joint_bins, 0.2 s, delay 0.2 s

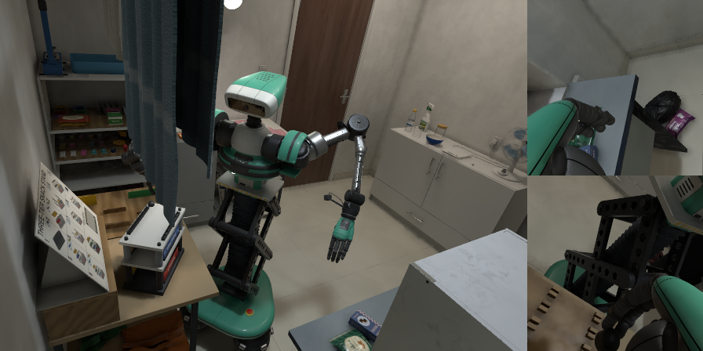R joints 67 93 -79 120 117 -90 -116, 251 -336 156, 2 1 -100, -76 66 -1, 17, tips 15 29 124, 24 61 125, 6 61 125, -10 43 57, -22 41 52. L joints 61 147 -99 135 113 -20 -32, 171 482 151, -5 0 -100, -100 -1 5, 96, tips 15 12 123, 21 -106 124, 4 -106 125, -13 -107 122, -28 -104 102. Torso joints 313. Base. Camera 1298 556 1014, -83 -31 -47, -41 90 13

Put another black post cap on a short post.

152 103 118 123 133 127 152 6 128 128 128 128 128 128 128 128 128 128 128 128 128 128 128 127 127 127 127 127 129 128 255 128 128 128 128 128 128 128 128 128 128 128 128 128 128 128 129 128 128 128
